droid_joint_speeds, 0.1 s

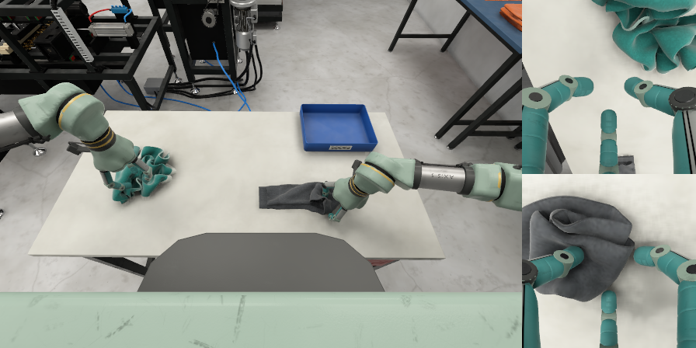R joints 61 54 -97 119 -147 75 10, 392 -231 860, 13 12 -98, -74 -65 -18, 58, tips 0 -37 147, 32 18 147, -32 18 147. L joints 77 66 -91 115 -130 97 46, 415 344 984, 0 0 -100, 91 42 0, 36, tips 0 26 147, 23 -13 146, -22 -13 147. Torso joints 482. Base. Head 0 57. Camera 95 1 1504, 54 0 -84, 0 -100 0

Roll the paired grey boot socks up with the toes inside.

[0.00, -0.03, 0.00, -0.02, 0.00, 0.01, 0.00, 0.66, 0.000, 0.044, -0.010, -0.056, -0.030, -0.015, 0.056, -0.030, -0.015, 0.00, 0.00, 0.00, 0.00, 0.00, 0.00, 0.00, 0.74, 0.000, 0.000, 0.000, 0.000, 0.000, 0.000, 0.000, 0.000, 0.000, 0.000, 0.000, 0.000, 0.00, 0.00, 0.00]
